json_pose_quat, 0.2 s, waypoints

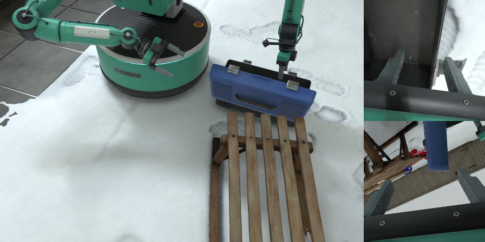R 297 251 320, -6 93 -37, -96 5 28, 100. L -9 656 172, 5 13 -99, -99 13 -3, 60. Camera 1179 626 1076, -61 -24 -75, -37 93 1
{"right": {"position": [0.297, 0.251, 0.320], "rotation": [0.314, -0.510, 0.652, 0.464], "gripper": 0.100}, "left": {"position": [-0.009, 0.656, 0.172], "rotation": [0.062, -0.659, 0.748, 0.032], "gripper": 0.060}}

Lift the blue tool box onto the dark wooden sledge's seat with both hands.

{"right": {"position": [0.269, 0.295, 0.325], "rotation": [0.325, -0.525, 0.636, 0.463]}, "left": {"position": [-0.023, 0.656, 0.172], "rotation": [0.072, -0.695, 0.715, 0.031]}}
